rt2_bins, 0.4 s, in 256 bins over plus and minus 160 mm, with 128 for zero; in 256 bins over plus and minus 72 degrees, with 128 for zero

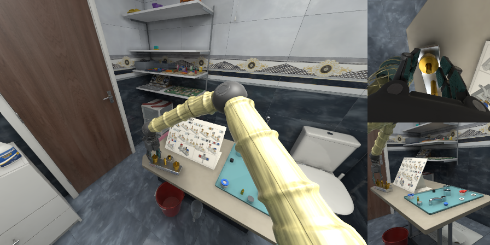R 746 201 67, 0 0 -100, 66 -75 0, 50. Base. Camera 140 0 701, 86 0 -51, 0 -100 0

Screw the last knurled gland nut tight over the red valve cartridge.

0 128 127 128 128 127 210 141 128 128 128
